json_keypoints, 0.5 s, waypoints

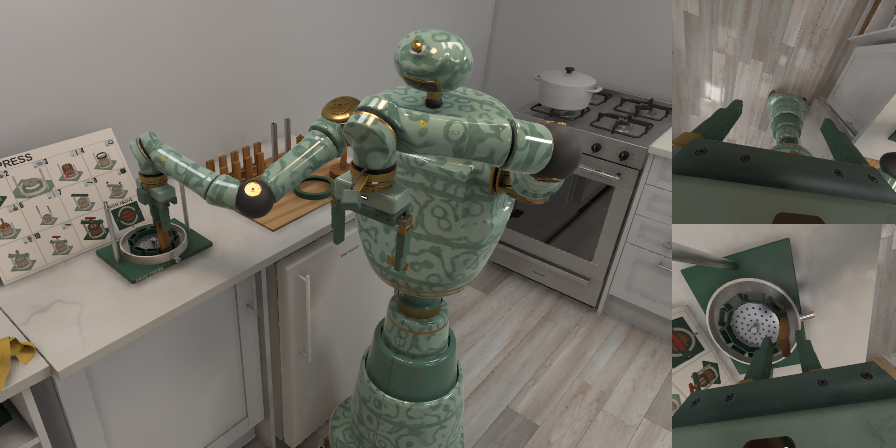R 416 -557 115, 0 0 -100, 10 99 0, 32. L 505 145 379, 0 0 -100, 0 -100 0, 110. Base. Camera 1154 562 894, -68 -51 -52, -61 79 2
{"right": {"points": [415.5, -556.5, 234.5, 413.3, -582.4, 114.5, 418.5, -530.8, 114.5]}, "left": {"points": [504.8, 144.5, 498.8, 504.8, 79.5, 378.8, 504.6, 209.5, 378.8]}, "base": [0.0, 0.0, 0.000]}

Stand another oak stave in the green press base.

{"right": {"points": [396.1, -554.1, 271.4, 393.8, -580.0, 151.4, 399.0, -528.4, 151.4]}, "left": {"points": [504.7, 144.7, 498.9, 504.7, 79.7, 378.9, 504.6, 209.7, 378.8]}, "base": [0.2, 0.1, 0.000]}
